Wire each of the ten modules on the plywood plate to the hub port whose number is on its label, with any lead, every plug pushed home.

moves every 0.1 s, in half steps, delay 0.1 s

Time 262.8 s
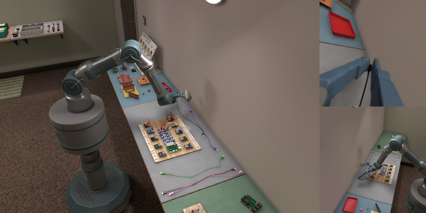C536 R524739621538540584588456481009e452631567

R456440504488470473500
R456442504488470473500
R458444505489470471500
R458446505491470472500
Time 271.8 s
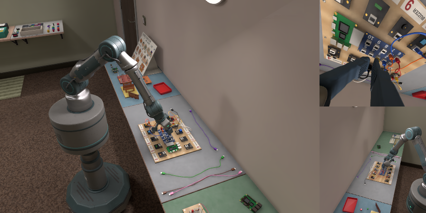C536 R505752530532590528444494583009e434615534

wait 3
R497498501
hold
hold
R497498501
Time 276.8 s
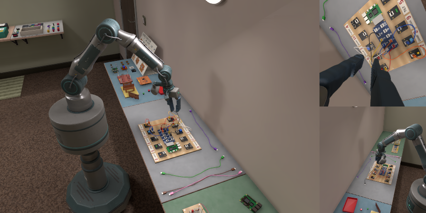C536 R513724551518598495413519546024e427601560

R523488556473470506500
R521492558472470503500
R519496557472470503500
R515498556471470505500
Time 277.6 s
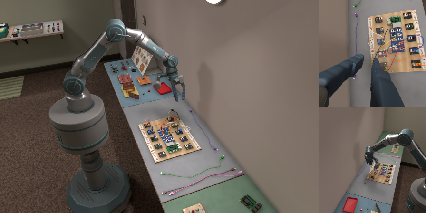C536 R522722573520592465402520498024e433608580

R501512549471470505500
R495516547473470506500
R493518546473470504500
R489522545473470504500
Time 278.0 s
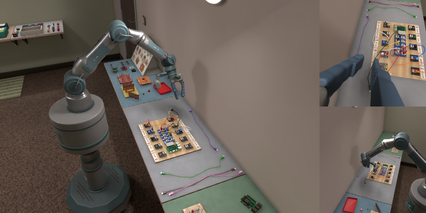C536 R522725583525584452404514474024e435612590

R488526542472470503500
R484530541471470505500
R482532540471470505500
R481538538471470505500
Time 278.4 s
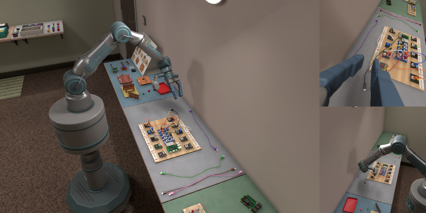C536 R521731591534575443412504453024e435617599

R480544535473470506500
R481550532473470506500
R482554530473470504500
R483560526473472504500
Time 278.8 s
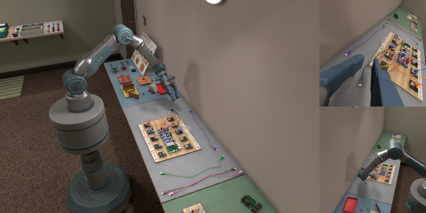C536 R517739599544565437424490436024e436624609

R485560520476476502500
R489558515480480502500
R493552508487484502500
R496540505491488503500
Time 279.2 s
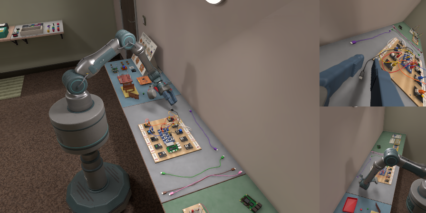C536 R515752603554555436436477427024e439635617

R497526501493492502500
hold
R496502499
hold
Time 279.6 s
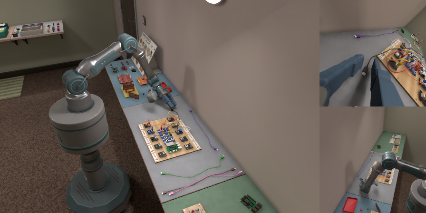C536 R515758604557552436441471424024e440641619

R498498499
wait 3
R499496497
hold
hold
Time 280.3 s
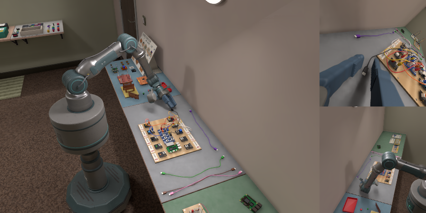C536 R515758603557552436441472424024e440641619

hold
R495502496500516500500
R496508494500530500492
R497514497500526500500
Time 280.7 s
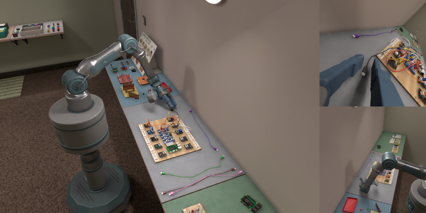C536 R514759603552552433436472428024e441642619

R501516498
R501512498
R501510498
R500508500
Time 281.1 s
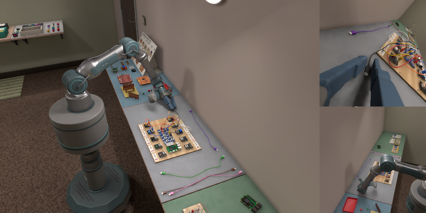C536 R515762603547552429431472434016e442648620

R498508499
R498508499500500500492
hold
hold
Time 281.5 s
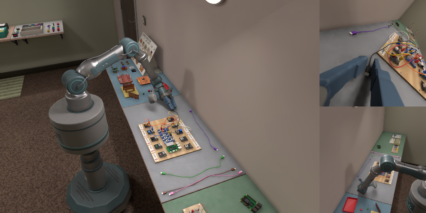C536 R515762603547552429430473434015e443649621

hold
hold
hold
R496500499
R496494499
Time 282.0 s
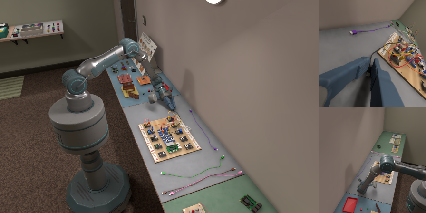C536 R515763603547552429430472434009e443649621

R496486499
R496472499
R496468499
R499472497
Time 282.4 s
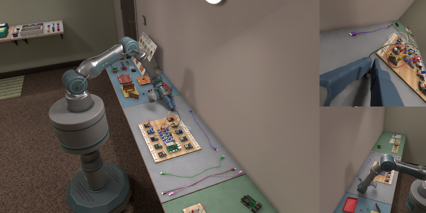C536 R515760603547552429431472434005e442647620

hold
R498496499
hold
R498496499
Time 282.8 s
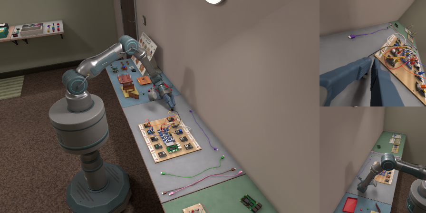C536 R515758603547552429431472434005e441644620

hold
hold
hold
hold
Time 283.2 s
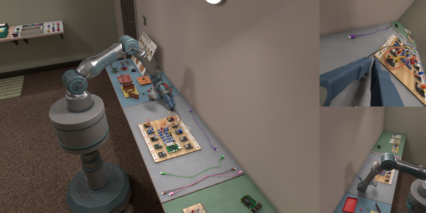C536 R515757603547552429431472434005e441644620

hold
hold
hold
hold
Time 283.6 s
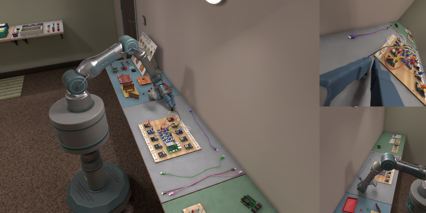C536 R515757603547552429431472434005e441644620

hold
hold
R496500501497498491519
R494504500496496482500
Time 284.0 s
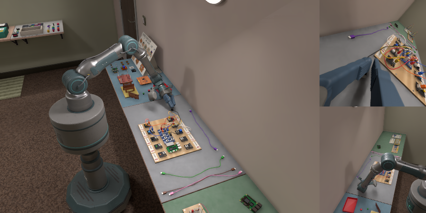C536 R515757603547552429430472434005e441644620

R491508501493494477500
R493506502493494477500
R496502501495496484500
hold
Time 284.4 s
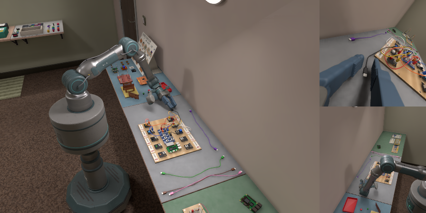C536 R514759603557541429429480432024e441648623

R498496499
hold
hold
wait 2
R503502497500486500496
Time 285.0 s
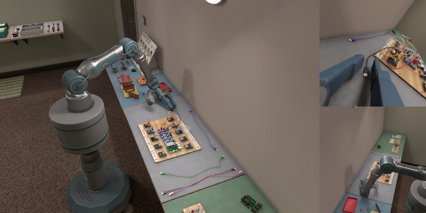C536 R514759603557540429429481432024e441649623

R508508496500474500493
R508512496499476502500
R506512500
R504510501500498500500
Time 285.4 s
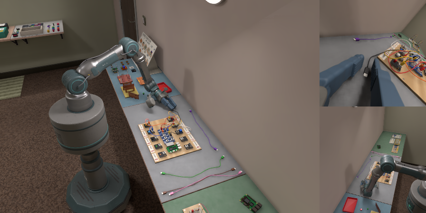C536 R515761603566540437439480423024e442648622

R500508500
R499508497500500500487
hold
R497502497
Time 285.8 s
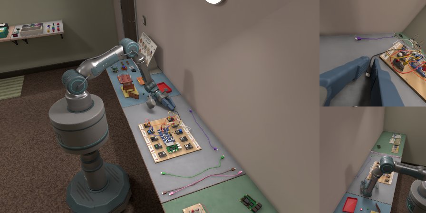C536 R516763603567540437439481423010e442650622

hold
R497502497500502500497
R497500497
R497498497
R497492497
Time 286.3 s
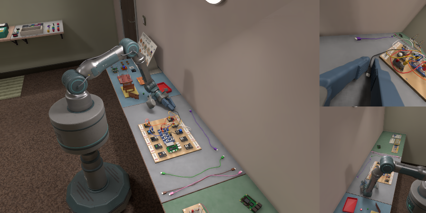C536 R516763603566540437439481424010e442650622

R497484497
R499470497
R498462499
R498470499
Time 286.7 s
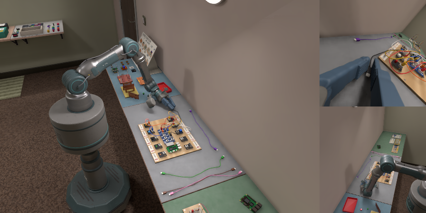C536 R516760603566540437439480424009e442648622

hold
hold
hold
R496480499498502499500
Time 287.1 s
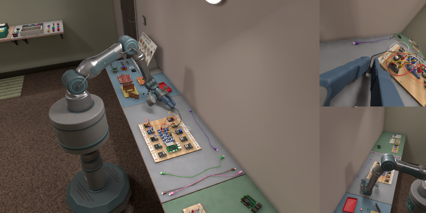C536 R516757603566540437438480424009e441645621

R494460498498504499500
R491434497500506500500
R485420495500508500500
R480402496500510500500
